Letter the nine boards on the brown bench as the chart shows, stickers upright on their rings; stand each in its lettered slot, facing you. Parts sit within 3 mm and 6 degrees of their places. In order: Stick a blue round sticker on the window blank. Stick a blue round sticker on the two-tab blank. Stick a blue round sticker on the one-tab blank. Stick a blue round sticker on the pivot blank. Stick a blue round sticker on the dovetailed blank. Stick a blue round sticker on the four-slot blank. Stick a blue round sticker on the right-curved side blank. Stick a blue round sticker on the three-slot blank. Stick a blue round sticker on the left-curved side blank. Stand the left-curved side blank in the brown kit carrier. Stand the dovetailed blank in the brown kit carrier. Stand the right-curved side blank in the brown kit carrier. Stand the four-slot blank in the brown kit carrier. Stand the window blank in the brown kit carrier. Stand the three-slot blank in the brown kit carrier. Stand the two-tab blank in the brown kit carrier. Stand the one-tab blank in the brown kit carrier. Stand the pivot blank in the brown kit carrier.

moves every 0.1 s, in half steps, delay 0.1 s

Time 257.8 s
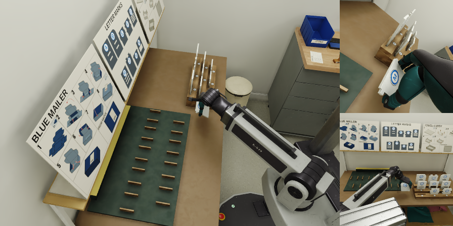C549 R550760491490599504517498599081t515501622i521598621m504595623r488595619l472594602e567714441

R571470603513500541500
R555476603513500545500
R538486600513500548500
R517500588514500546500
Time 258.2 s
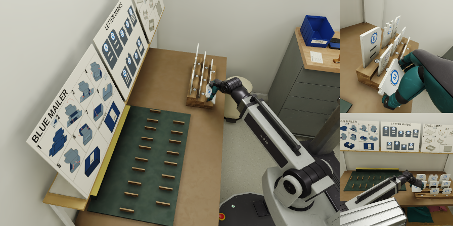C549 R562754516455589511517496598081t515501622i521598621m504595623r488595619l472594602e593715460

R503514572512502542500
R496528553511502537500
R493534535510500530500
R493536519507500523500
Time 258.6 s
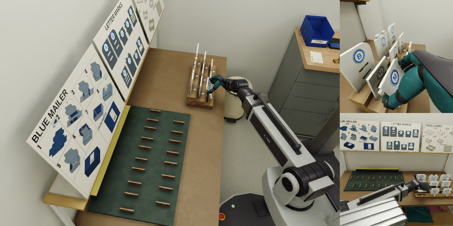C549 R562759529433573517518494598081t515501622i521598621m504595623r488595619l472594602e600726469

R495532509504502516500
R498520503502502508500
hold
hold
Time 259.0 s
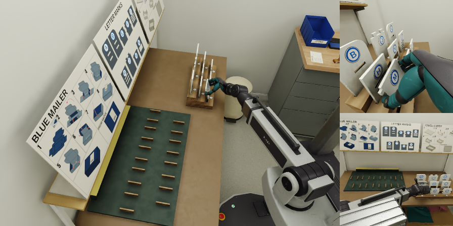C549 R561763530428567519520494598081t515501622i521598621m504595623r488595619l472594602e602732469

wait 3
R498498496
hold
R497498498
hold
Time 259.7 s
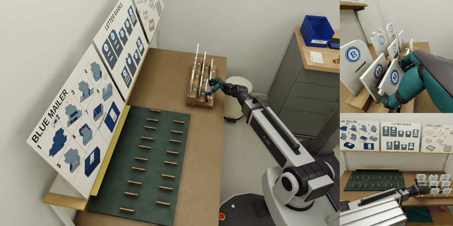C549 R561763530428567519520494598081t515501622i521598621m504595623r488595619l472594602e601732469

hold
R499506497501500503500
R500514496
R502518497501498503500
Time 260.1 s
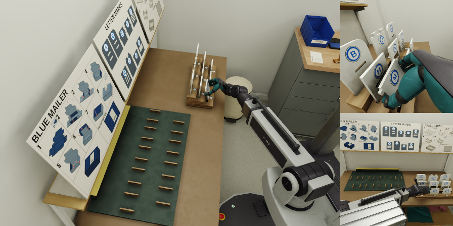C549 R561764530427566519520494598081t515501622i521598621m504595623r488595619l472594602e602733469

R500518496502498504500
R498514496503500507500
R493512496503502507500
R492508493
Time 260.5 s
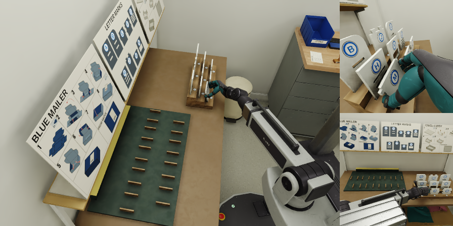C549 R561768529425563520520493598081t515501622i521598621m504595623r488595619l472594602e603737468

R495502490
R499500495496498502500
R497500501493494503500
R498502503492494502500
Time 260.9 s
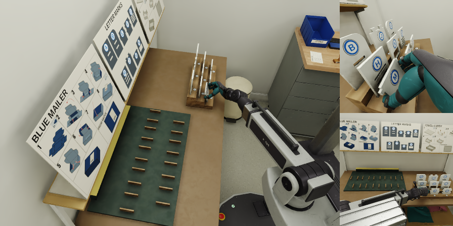C549 R560768528423562517518495598081t515501622i521598621m504596623r488595619l472594602e603738468

R500504504491494504500
R506506501494498513500
R513510501499500521500
R510506499501500517500
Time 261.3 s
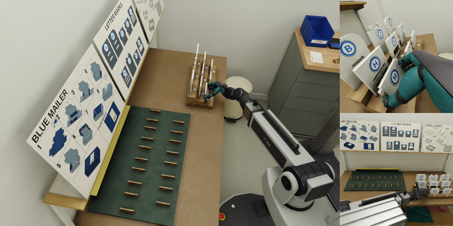C549 R561769529419557513516500599081t515501622i521598621m504596623r488595619l472594602e605739471

R503502499
hold
hold
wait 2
R502506497501500505500
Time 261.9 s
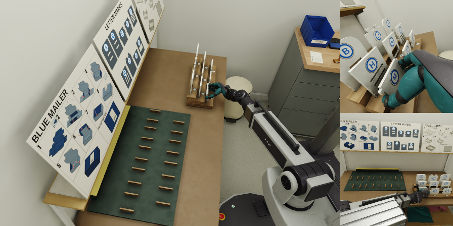C549 R562770529416553513516501599081t515501622i521598621m504596623r488595619l472594602e607742471

R507514497503500511500
R508516498503500514500
R505512499503500514500t500511500i500496501m500495500
R504508498t500504500i500499500m500498500
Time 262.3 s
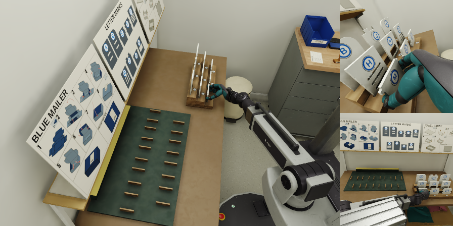C549 R563772529412545514516500599081t515501622i521598621m504596623r488595619l472594602e610748470

Rt500499500i500501500m500501500
R498502499r500501500l497500500
Ri500501500m500501500r500502500l497501500
Rt500499500i500501500m500501500r500502500
Rt500497500i500503499m500503500r500503500l497503499
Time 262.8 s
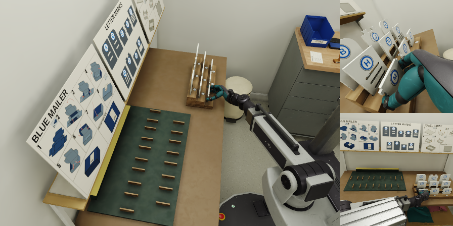C549 R564773529411544515516500599084t515499622i521600620m504597623r488596619l475594602e611748470

Rt500493500i500505498m500506500r500507500l497504498
Rr500504500l496505498
Ri500501500l496506497
R503498499r499502500l495506497
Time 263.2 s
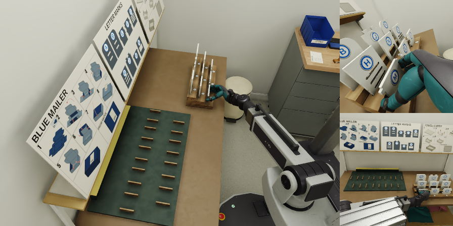C549 R564773529411544515516500599093t515493622i521605619m504603623r488602619l474598600e611748470

R514488497i500498501l495505497
R530474493r500502500
R542460488l500499501
R550452486l502497502
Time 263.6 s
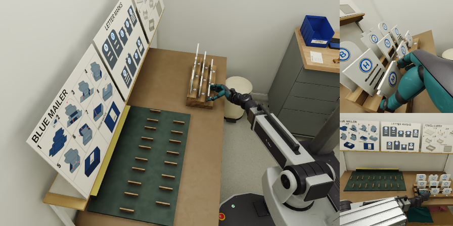C549 R567770528411544515516500599093t515492622i521603619m504603623r487604619l469604597e614746469

R557446488
R556448489
R545458492
R529470494
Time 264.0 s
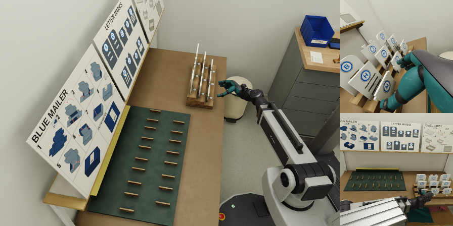C549 R579760526411544515517500599093t515492622i521603619m504603623r488604619l471601599e623737466

R514486497
hold
hold
hold
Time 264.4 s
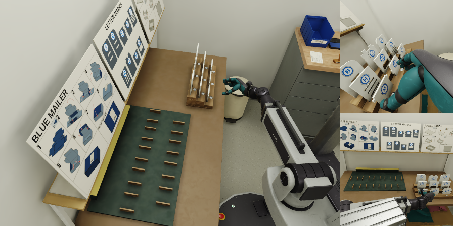C549 R584756525411544515516500599093t515492622i521603619m504603623r488604619l471601599e627734465

hold
R498498499
hold
hold
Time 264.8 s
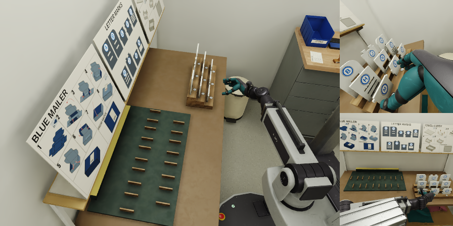C549 R583756525411543515516500599093t515492622i521603619m504603623r488604619l471601599e627734465

hold
hold
hold
hold
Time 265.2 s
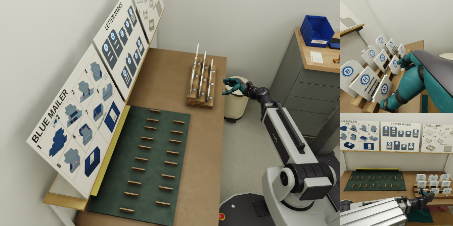C549 R584756525411543515516500599093t515492622i521603619m504603623r488604619l471601599e627734465

done
